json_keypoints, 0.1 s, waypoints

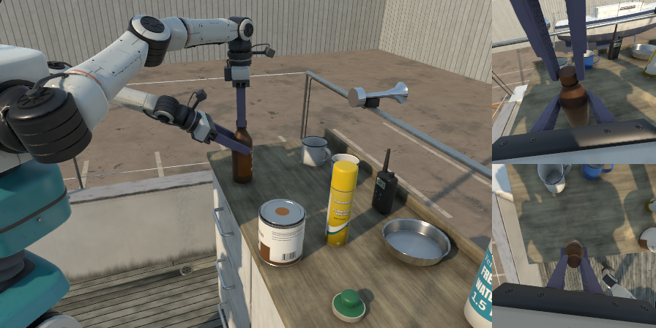R 640 -238 206, 0 -1 -100, -86 -50 1, 31. L 642 -241 122, 56 -64 -53, -75 -66 0, 63. Camera -263 -740 609, 78 42 -47, 47 -88 0
{"right": {"points": [640.1, -236.1, 325.5, 661.6, -225.0, 205.3, 617.7, -250.5, 205.8]}, "left": {"points": [575.2, -165.0, 185.4, 611.0, -268.7, 121.4, 673.5, -214.1, 121.7]}}

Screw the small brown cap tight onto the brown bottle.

{"right": {"points": [640.8, -236.4, 321.5, 659.8, -228.4, 201.2, 621.4, -250.7, 201.8]}, "left": {"points": [576.9, -164.6, 185.2, 613.2, -267.6, 121.8, 672.7, -216.4, 121.4]}}
